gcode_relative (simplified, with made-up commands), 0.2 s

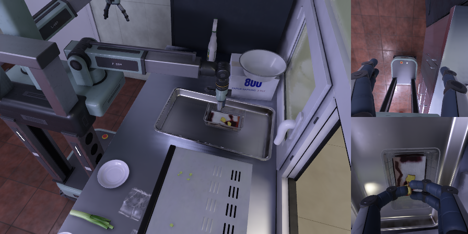R 133 -822 906, 6 -7 -100, 100 0 6, 1, tips 0 -10 130, 12 8 130, -12 8 130. L 553 -75 1099, 0 0 -100, 0 -100 0, 126, tips 0 75 145, 12 -74 147, -12 -74 147. Camera -733 -853 1776, 64 20 -74, 28 -96 -2

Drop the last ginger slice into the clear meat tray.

T1 G91 G1 X4.7 Y-1.8 Z-25.4 A0.0 B0.0 C0.0 S0.1
